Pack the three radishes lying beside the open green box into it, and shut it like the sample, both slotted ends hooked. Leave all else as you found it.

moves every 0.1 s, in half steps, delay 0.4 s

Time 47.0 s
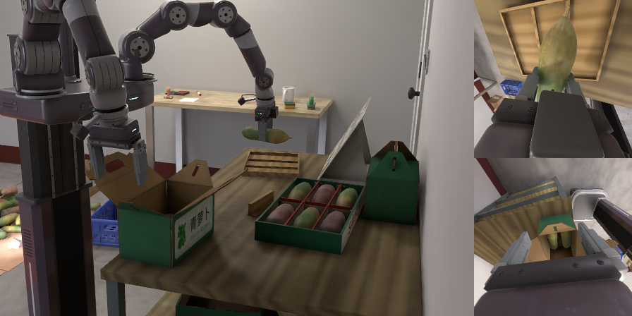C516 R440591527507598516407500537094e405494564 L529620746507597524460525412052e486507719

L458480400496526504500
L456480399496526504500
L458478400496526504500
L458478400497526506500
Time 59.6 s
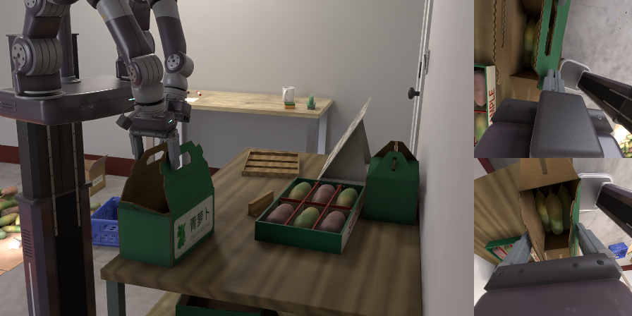C516 R455594562507598516408500538086e413487582 L454594600486592465407500537002e440487659

R500516500 L564540560488500505500
R499520501500500500492 L553544540490500505500
R499526501 L537554509493500502500
R496534502500500500492 L525562484
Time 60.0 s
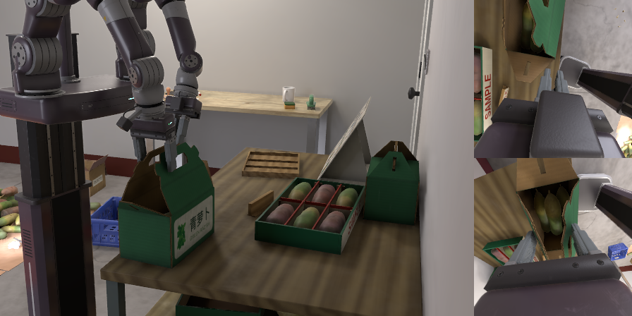C516 R454595563507599516408500538070e414488582 L461596619484590460407500538012e444487670

R495542503 L515562468
R495548503501500501492 L510548458
R495552503 L508522456
R495550503503500500492 L502492462
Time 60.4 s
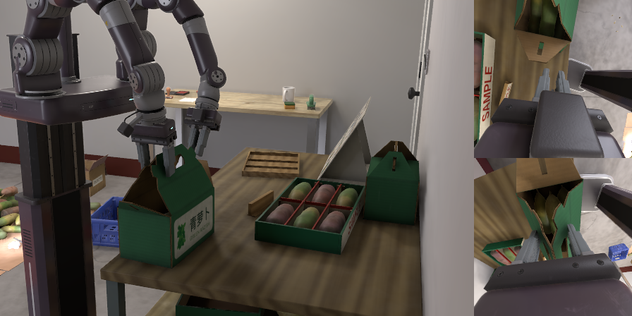C516 R455599563507599515408501538056e415490581 L473607627480586453407499538017e454497673

R495546503 L496468472
R495544503501500501492 L493454475
R492544506 L489454471
R493534505501500501492 L485460465
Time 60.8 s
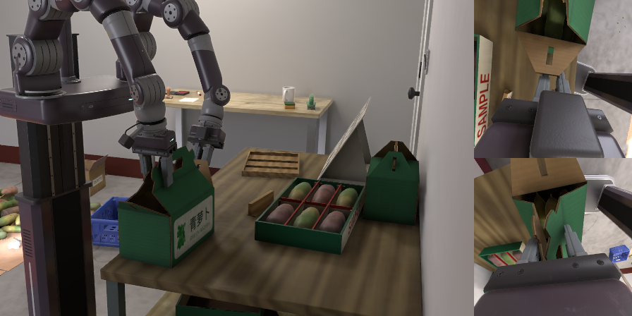C516 R455605562507599515408500538044e417495580 L475617620480586454407499538017e459507667

R495528503503500500500 L482468460
R496518504503500500492 L484476461
R497512503 L486486468
R496510504500500500494 L489494479
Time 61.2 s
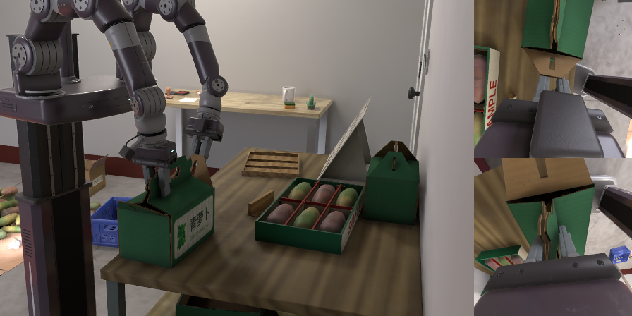C516 R455612562507599515407500538027e419500578 L474609613481586453407500538017e456501665

hold
R497506503 L499498499
R497506503
hold
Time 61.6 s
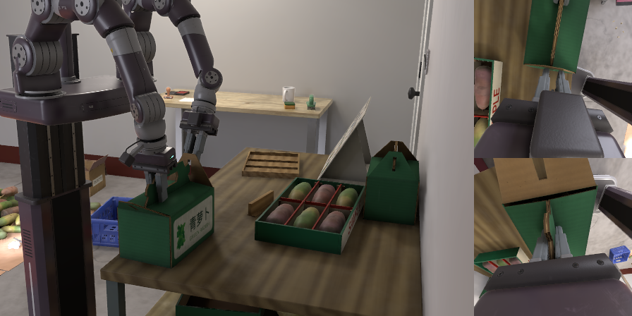C516 R455615562506599516407500538014e420502577 L471604605481587453407500538017e453498662

hold
hold
L499500499
hold
hold
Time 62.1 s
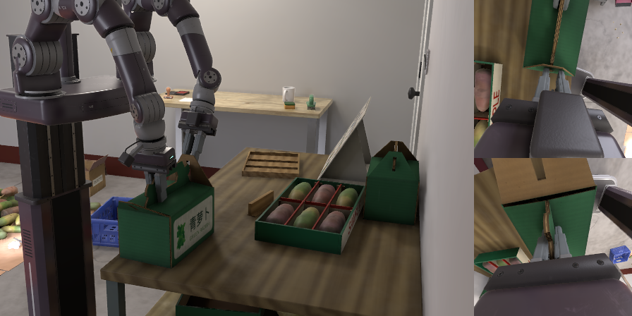C516 R454615563506599516408500538012e420501577 L470603603481586453407500538017e453498661

hold
R499514501
R497520503
R497518503 L500500494
R497512503501500501500 L499500489
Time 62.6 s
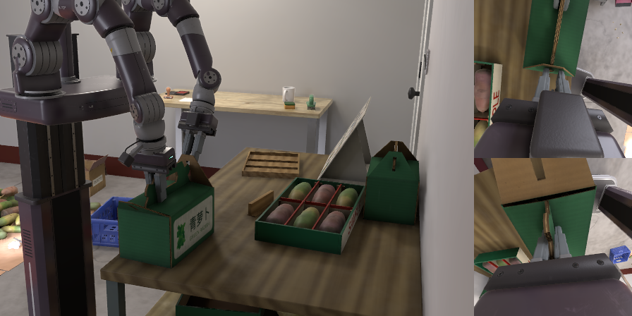C516 R454615563506599516408500538012e420501577 L470603603481586453407500538017e453498661

L496502480
L493504475
L491506474
R497508503503500500492 L490506475
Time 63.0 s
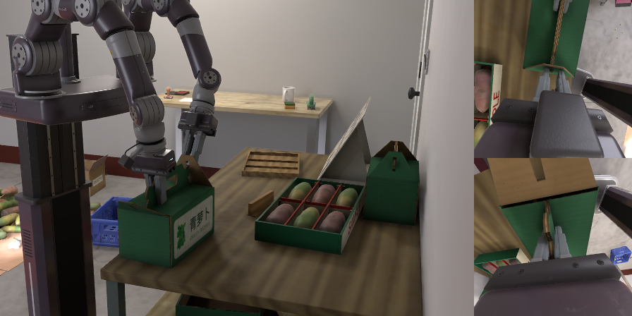C516 R454616563507599515408501538011e420503577 L470604602481586453407500538017e453499661

L490508478
L491508484
L494506489
L494506489500500500500
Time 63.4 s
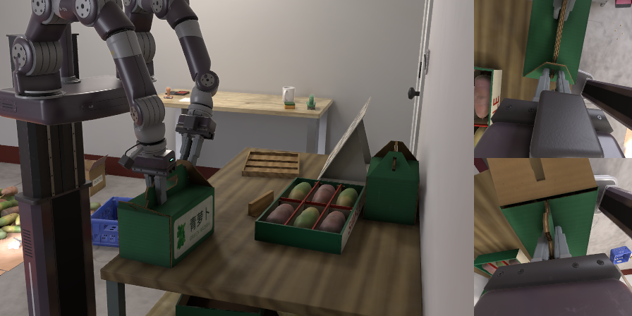C516 R454617563506599515408500538011e421503577 L469605597481586453407500538017e453500658

L494506489
hold
hold
R500504506501498499510 L497502495
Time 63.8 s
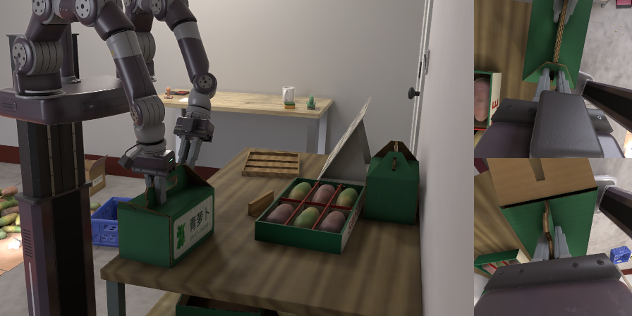C516 R454617562506599515408500539011e420503577 L468606595481586453407500537017e452502656

R499496504501498499508 L499500499
R499482499503500497500 L497498500
R495464488504500496500
R484448464505500494500
R473438441508500491500
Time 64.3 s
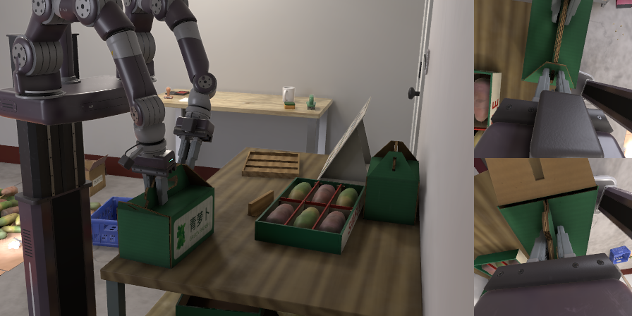C516 R454617563506599515408499538021e421503577 L468606595481586453407500538017e452501655

R468440428512500489500
R466446424512500489500
R466466418512500489500 L500500503
R466486418514500491500
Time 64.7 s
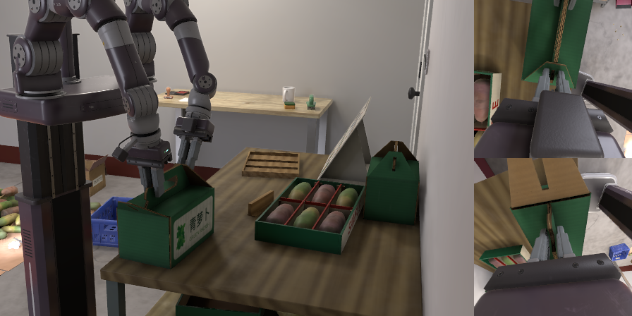C516 R452608557509598519408502538019e416498575 L468606594481586453407500538017e452501656

R471502439510500492500
R480508463505500494500e490520464 Le500502500
R487510475503500497500
R487510475503500497500
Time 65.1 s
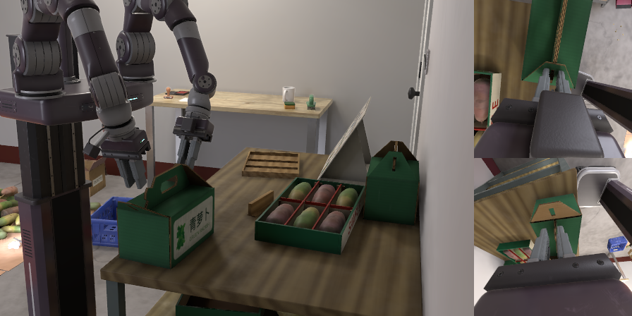C516 R445599539518594528408506539019e407496566 L468606594481586453407500538017e452501656

R487510475503500497500
R490522481503500497500
R496546496503500497500
R502562513503500497500
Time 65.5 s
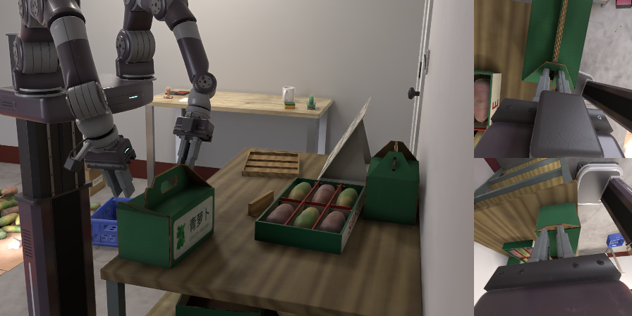C516 R441601530521592533408508539019e403502557 L468606594481586453407500538017e452501656

R509564526
R512546535
R512510538
R512476535
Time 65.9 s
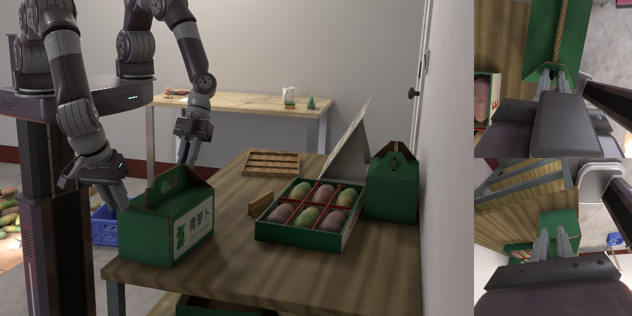C516 R439608526523590536408508539019e403507551 L468606594481586453407500538017e452501656

R510458531499500501500
R511452529500500503500
R513454533503500505500
R513460539505500507500
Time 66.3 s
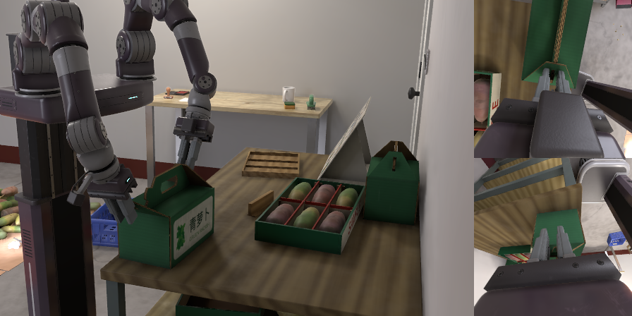C516 R441616532524590536408509539019e406512551 L468606594481586453407500538017e452501656

R518470546503500508500
R520480547503500508500
R517490544503500505500
R513498539503498503500
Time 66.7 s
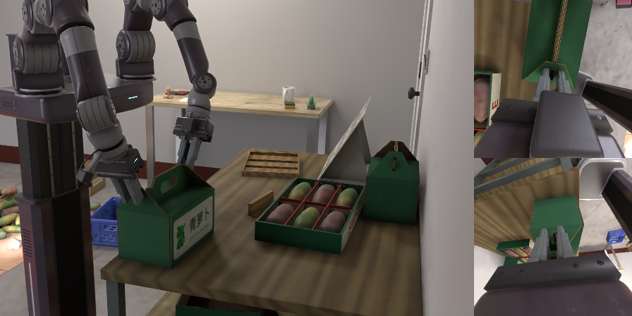C516 R444606540521591537408506539019e407503556 L468606594481586453407500538017e452501656

R513502536
R512506532
R510508528
R507508522
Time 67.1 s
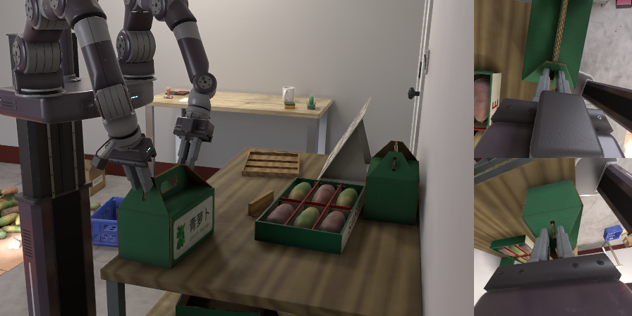C516 R448602548517591538408501539019e411498562 L468606594481586453407500538017e452501656

R504508520
R502510518
hold
hold
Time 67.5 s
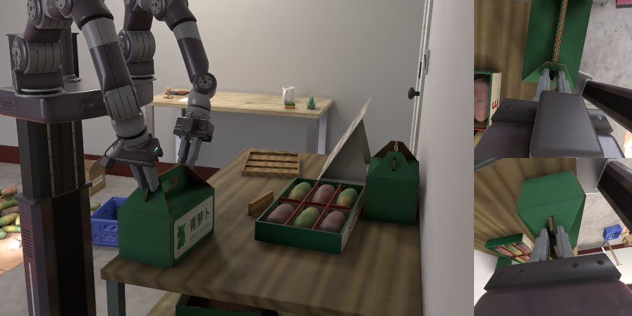C516 R451604554516591538408500539019e414498564 L468606595481587454407500537017e452501656

R501502511 L499492501
R495492506501500501504 L500482508499500501506
R487474496 L498470523500500500500
R475456489496500502518 L492458533504500498523
R458452502492500503500 L468456533512500495500
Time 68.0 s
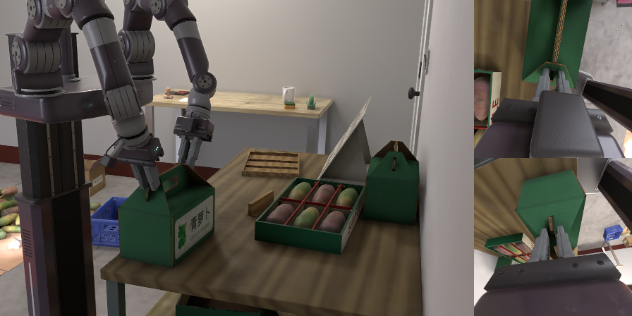C516 R451604555516591538408500539019e414498565 L468606595482587454407500537017e452501656

R443454519488500505523 L445456528518500492523
R434456532483500507500 L429460522522500490500
R431460541482500508521 L422464518526500491521
R432462543481500510500 L420466517528500490500
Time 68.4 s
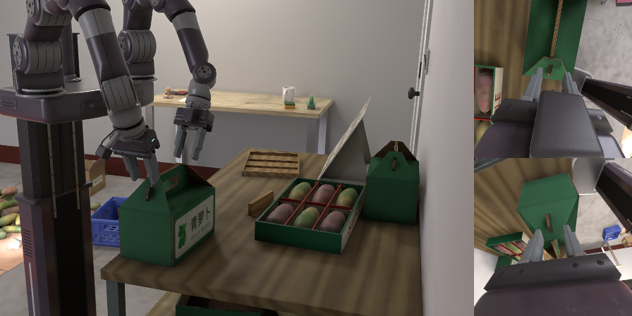C516 R448598553515592537408500539041e412493566 L467599600482588456407500537041e450495660

R436464542482500508509 L424466515525502490508
R449472532488498508500 L443474513519502493500
R466482523492498506500 L462484509512500495500
R485490511 L483492504
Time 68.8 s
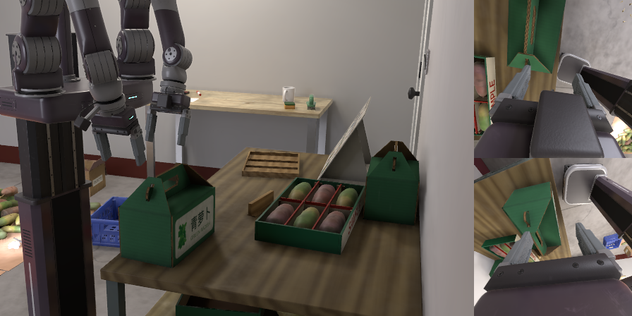C516 R433589561511596525408501539085e403479575 L451590604489595471407500537086e440482660

R496496504
hold
R500500503 L499498501
L497498503
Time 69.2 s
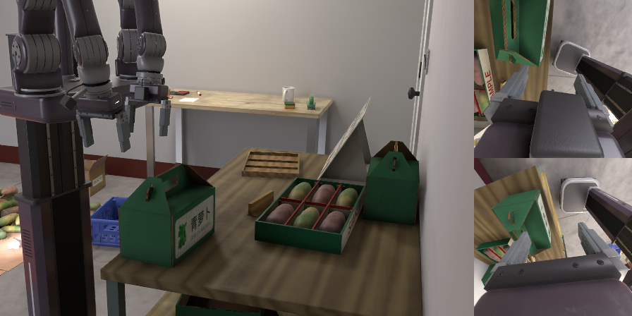C516 R423584567507598516408501539094e396470585 L440585606494598483407501537094e432475658

hold
R497498506
L497498506
R499498504
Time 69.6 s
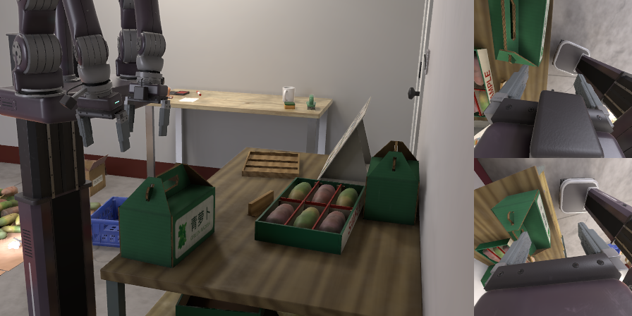C516 R424584567507598516408500539094e395469586 L440585606494598483407500537094e431475658

hold
L499498501
hold
hold
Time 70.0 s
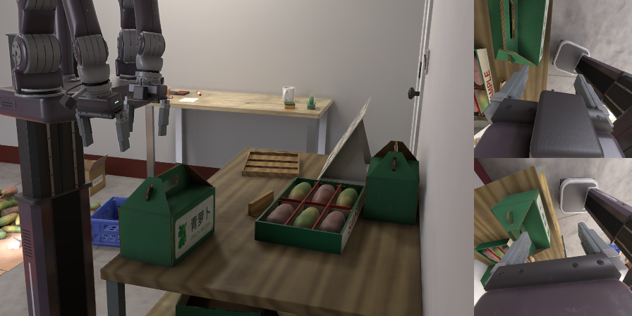C516 R423584567507598516408500539094e395469586 L440585606494598483407500537094e431475658

hold
hold
hold
hold
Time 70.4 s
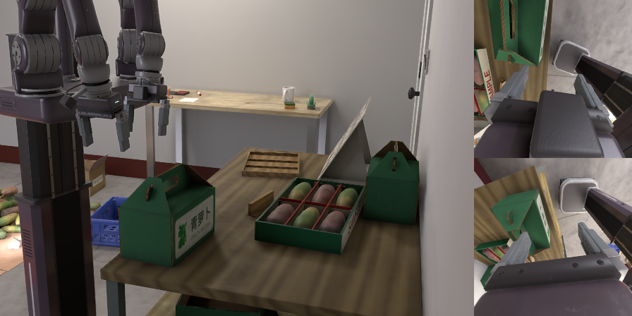C516 R423584567507598516408500539094e395469586 L440585606494598483407500537094e431475658

hold
hold
hold
hold
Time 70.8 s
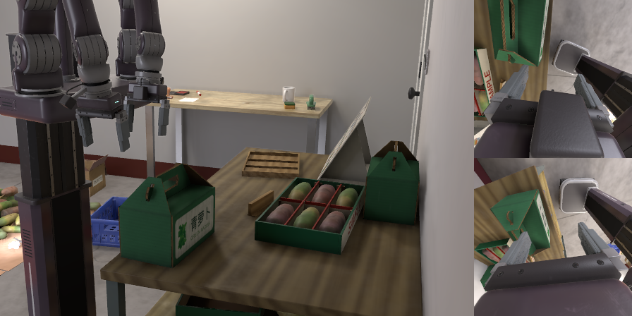C516 R423584567507598516408500539094e395469586 L440585606494598483407500537094e431475658

done
